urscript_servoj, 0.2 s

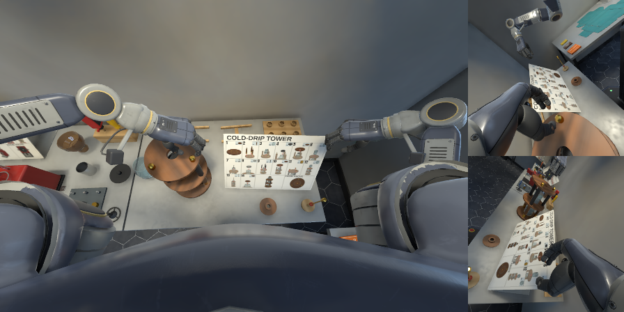R joints 99 49 -72 97 90 -101 -75, 333 -368 312, 2 5 -100, 34 94 5, 33, tips 15 23 124, 24 70 125, 7 70 125, -10 40 66, -22 39 59. L joints 67 101 -105 122 125 -42 -55, 316 120 372, 0 -5 -100, 0 100 -5, 34, tips 15 -22 124, 23 -71 125, 7 -71 125, -10 -40 66, -22 -39 59. Torso joints 769. Base. Head -3 66. Camera 92 -4 827, 41 -2 -91, -5 -100 0
servoj([1.7213, 0.8597, -1.2534, 1.6859, 1.5673, -1.7590, -1.3090]) # right
rq_move(168) # right
set_thumb([0.015, 0.023, 0.124]) # right
set_index([0.024, 0.070, 0.125]) # right
set_middle([0.007, 0.070, 0.125]) # right
set_ring([-0.010, 0.040, 0.066]) # right
set_little([-0.022, 0.039, 0.059]) # right
servoj([1.1607, 1.7563, -1.8409, 2.1364, 2.1734, -0.7373, -0.9651]) # left
rq_move(166) # left
set_thumb([0.015, -0.022, 0.124]) # left
set_index([0.023, -0.071, 0.125]) # left
set_middle([0.007, -0.071, 0.125]) # left
set_ring([-0.010, -0.040, 0.066]) # left
set_little([-0.022, -0.039, 0.059]) # left
set_torso([0.769])
set_base([0.000, 0.000, 0.0000])
set_head([-0.0506, 1.1502])

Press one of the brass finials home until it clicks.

servoj([1.7204, 0.8594, -1.2539, 1.6841, 1.5664, -1.7579, -1.3098]) # right
rq_move(166) # right
servoj([1.1676, 1.7585, -1.8170, 2.1360, 2.1837, -0.7581, -0.9585]) # left
set_index([0.023, -0.070, 0.125]) # left
set_little([-0.021, -0.039, 0.059]) # left
set_base([0.000, 0.000, -0.0004])
